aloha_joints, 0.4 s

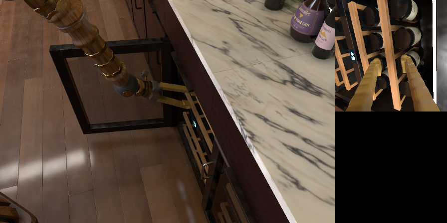R joints -61 60 99 23 -39 80, 632 961 585, 61 61 -51, 36 36 86, 57. Camera 976 161 1530, -32 55 -77, 87 49 -1
[-1.073, 1.048, 1.725, 0.398, -0.689, 1.405, 0.41]

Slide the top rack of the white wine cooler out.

[-1.063, 1.107, 1.627, 0.399, -0.663, 1.390, 0.33]
